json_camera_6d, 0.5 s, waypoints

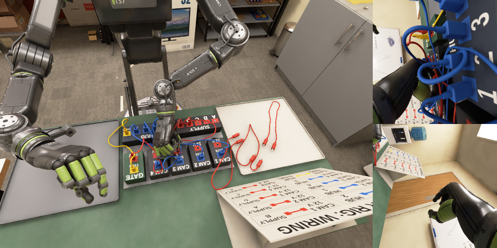R -184 141 353, 48 88 0, 83 -45 -33, 13, tips 15 27 124, 15 67 125, 6 43 74, -10 41 66, -22 39 59. L -40 104 622, 53 73 43, 57 -68 46, 11, tips 17 -28 107, 17 -66 108, 6 -43 75, -10 -40 66, -21 -39 59. Base. Camera 625, 5 -56 -82
{"right": {"position": [-0.184, 0.141, 0.353], "rotation": [0.291, -0.163, 0.943, 0.829, -0.448, -0.334], "gripper": 0.013, "thumb": [0.015, 0.027, 0.124], "index": [0.015, 0.067, 0.125], "middle": [0.006, 0.043, 0.074], "ring": [-0.010, 0.041, 0.066], "little": [-0.022, 0.039, 0.059]}, "left": {"position": [-0.040, 0.104, 0.622], "rotation": [-0.625, -0.001, 0.781, 0.570, -0.683, 0.456], "gripper": 0.011, "thumb": [0.017, -0.028, 0.107], "index": [0.017, -0.066, 0.108], "middle": [0.006, -0.043, 0.075], "ring": [-0.010, -0.040, 0.066], "little": [-0.021, -0.039, 0.059]}, "base": [0.000, 0.000, 0.000]}

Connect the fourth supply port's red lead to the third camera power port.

{"right": {"position": [-0.184, 0.141, 0.353], "rotation": [0.291, -0.163, 0.943, 0.829, -0.448, -0.334], "gripper": 0.013, "thumb": [0.015, 0.027, 0.124], "index": [0.015, 0.067, 0.125], "middle": [0.006, 0.043, 0.075], "ring": [-0.010, 0.041, 0.066], "little": [-0.021, 0.039, 0.059]}, "left": {"position": [-0.038, 0.105, 0.623], "rotation": [-0.625, -0.003, 0.780, 0.571, -0.684, 0.455], "gripper": 0.010, "thumb": [0.017, -0.030, 0.107], "index": [0.018, -0.063, 0.108], "middle": [0.006, -0.043, 0.074], "ring": [-0.010, -0.040, 0.065], "little": [-0.021, -0.039, 0.059]}, "base": [0.000, 0.000, 0.000]}
